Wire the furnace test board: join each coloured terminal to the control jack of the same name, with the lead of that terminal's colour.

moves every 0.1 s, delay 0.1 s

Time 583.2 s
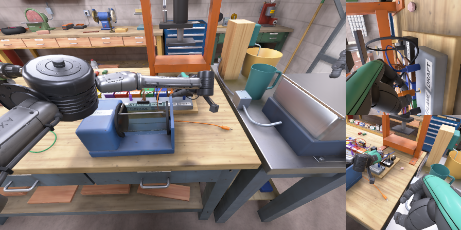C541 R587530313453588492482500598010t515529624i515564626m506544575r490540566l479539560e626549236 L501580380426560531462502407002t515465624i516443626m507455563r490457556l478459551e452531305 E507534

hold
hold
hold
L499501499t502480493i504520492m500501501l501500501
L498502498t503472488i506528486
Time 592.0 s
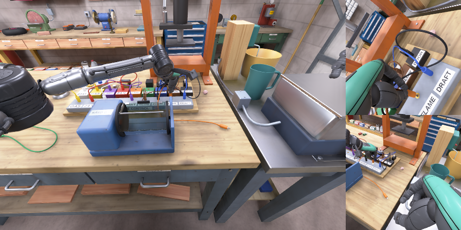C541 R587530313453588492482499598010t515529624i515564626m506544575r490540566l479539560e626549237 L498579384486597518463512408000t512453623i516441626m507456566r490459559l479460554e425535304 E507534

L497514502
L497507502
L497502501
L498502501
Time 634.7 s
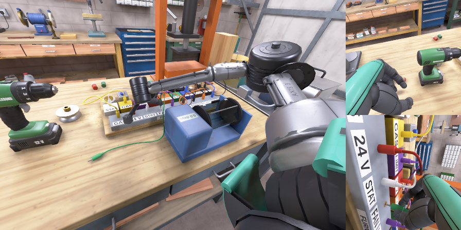C538 R492581378560563549434503575002t518533624i516557626m507544567r490542559l478540554e561522331 L372530280540588526556500417010t515472625i515435626m507457574r490460566l478461559e390523172 E461533

hold
hold
hold
hold
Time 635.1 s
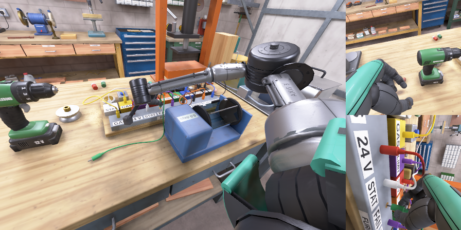C538 R492581378560563549434503575003t517533624i516556626m507544567r490542559l478540554e561522331 L372530280540588526556500417010t515472625i515435626m507457574r490460566l478461559e390523172 E461533

hold
R501500500
hold
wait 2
R501500499t499510498i502490497
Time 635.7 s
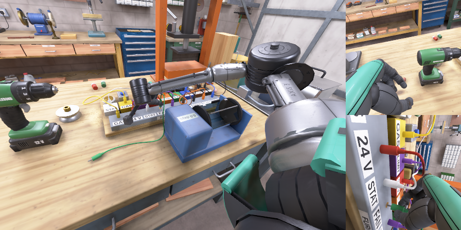C538 R492581378560563549434503575003t517533624i516556626m507544567r490542559l478540554e561522331 L372530280540588526556500417010t515472625i515435626m507457574r490460566l478461559e390523172 E461533

Rt499513496i502486495m500501498r500500499l501501499
R501503499t500515496i503484494r500501498l501501498
R501505499t500517494i503482492m500500497
R501506499t501520493i504479491m500500498r500501498l500501498
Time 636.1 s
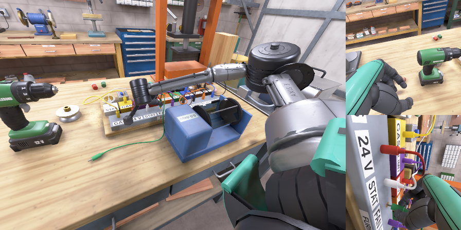C538 R492582378560563550434503575002t517534624i516556626m507545565r490542558l478541553e561523331 L372530280540588526556500417010t515472625i515435626m507457574r490460566l478461559e390523172 E461533

R502507499t501522491i505477489
R503508499t501525490i505474488
R503509499t502527489i506472486m500500499
R503510498
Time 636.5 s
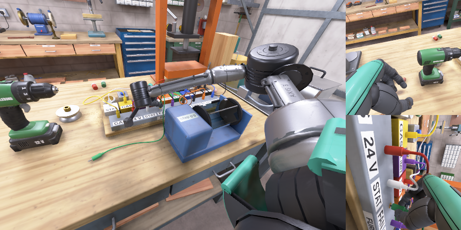C538 R492583378560563550434502575001t516535624i516556626m507545564r490543556l478542551e561523332 L372530280540588526556500417010t515472625i515435626m507457574r490460566l478461559e390523172 E461533

R504511498i506471486
R504512499t503527488
R505512499
R505511499
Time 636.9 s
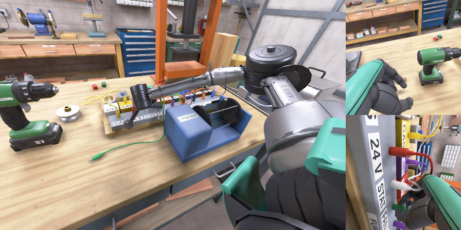C538 R492585377559563550434502575000t515536624i516556626m507545563r490543556l478542551e560524332 L372530280540588526556500417010t515472625i515435626m507457574r490460566l478461559e390523172 E461533

R505510500
R504507501
R503503502
R503499502
